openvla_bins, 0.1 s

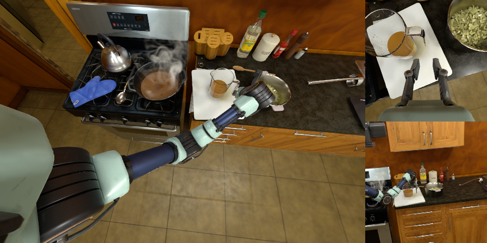R 288 -137 625, 16 -22 96, 93 35 -8, 32. Base. Head 96 68. Camera 680, 0 -37 -93

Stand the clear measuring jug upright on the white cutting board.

128 129 124 128 128 128 84 128 128 128 128 128
